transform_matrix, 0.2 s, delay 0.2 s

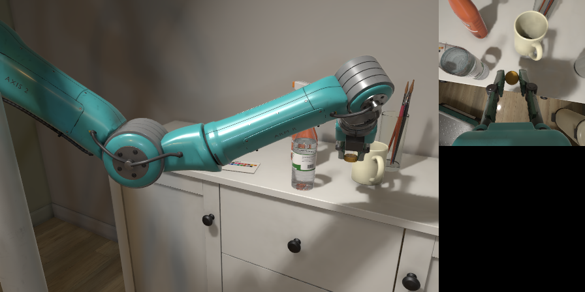R 907 -505 118, 62 25 -74, 37 -93 0, 27. Camera 199 -764 388, 69 64 -33, 67 -74 -3
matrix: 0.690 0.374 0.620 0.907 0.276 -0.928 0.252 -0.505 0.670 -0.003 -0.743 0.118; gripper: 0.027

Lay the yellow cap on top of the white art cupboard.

matrix: 0.709 0.294 0.641 0.915 0.219 -0.956 0.197 -0.513 0.671 0.001 -0.742 0.046; gripper: 0.000
